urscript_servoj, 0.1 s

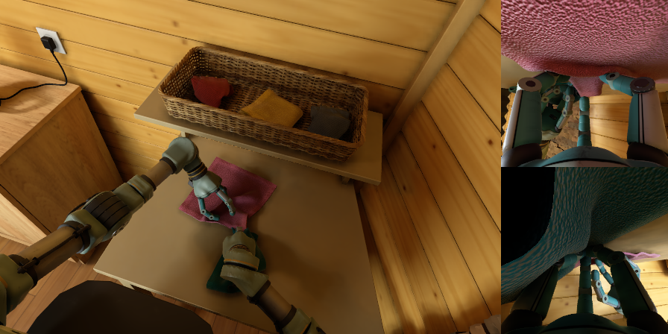R joints 29 29 -59 116 38 -91 18, 496 -84 16, 63 19 -76, 13 93 35, 0, tips 0 -3 147, 5 5 146, -5 5 148. L joints 54 0 -28 38 101 -110 -119, 568 -15 26, -22 -64 -74, 94 5 -33, 51, tips 0 34 146, 29 -16 146, -29 -17 147. Torso joints 348. Base. Camera 118 -174 874, 60 13 -79, 29 -95 7
servoj([0.5142, 0.5099, -1.0273, 2.0329, 0.6589, -1.5876, 0.3085]) # right
rq_move(255) # right
set_thumb([0.000, -0.003, 0.147]) # right
set_index([0.005, 0.005, 0.146]) # right
set_middle([-0.005, 0.005, 0.148]) # right
servoj([0.9392, 0.0059, -0.4925, 0.6620, 1.7571, -1.9228, -2.0706]) # left
rq_move(163) # left
set_thumb([0.000, 0.034, 0.146]) # left
set_index([0.029, -0.016, 0.146]) # left
set_middle([-0.029, -0.017, 0.147]) # left
set_torso([0.348])
set_base([0.000, 0.000, 0.0000])

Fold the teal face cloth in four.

servoj([0.5205, 0.5053, -1.0199, 2.0577, 0.6933, -1.6402, 0.3263]) # right
rq_move(239) # right
set_thumb([0.000, -0.022, 0.146]) # right
set_index([0.022, 0.013, 0.145]) # right
set_middle([-0.021, 0.012, 0.146]) # right
servoj([0.9295, 0.0222, -0.4961, 0.7249, 1.7795, -1.9624, -2.0044]) # left
rq_move(125) # left
set_thumb([0.000, 0.047, 0.147]) # left
set_index([0.044, -0.020, 0.147]) # left
set_middle([-0.033, -0.019, 0.147]) # left
set_base([0.000, 0.000, -0.0003])
